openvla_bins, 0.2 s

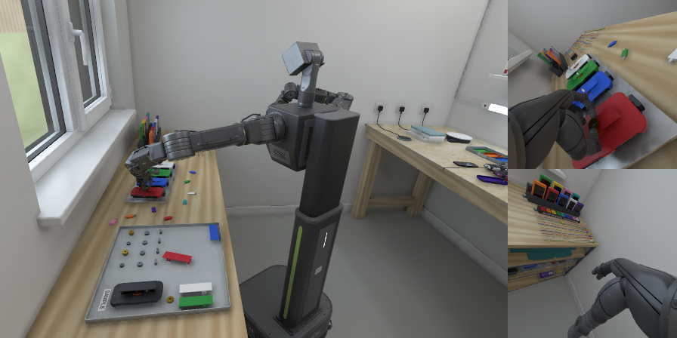R 111 -293 1726, -8 90 42, -66 -36 66, 81, tips 13 -11 103, 20 90 104, 5 89 105, -8 34 55, -18 33 50. L -484 91 1345, -8 91 41, 14 42 -90, 6, tips 10 -26 90, 21 -52 92, 5 -37 63, -8 -35 56, -18 -34 51. Base. Camera 1525, 8 -91 -42

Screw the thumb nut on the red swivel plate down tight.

128 128 128 128 128 128 253 128 128 128 128 128 128 128 128 128 128 128 128 128 128 128 128 128 128 128 128 128 0 127 127 128 128 128 128 128 128 128 128 128 128 128 128 128 128 128 128
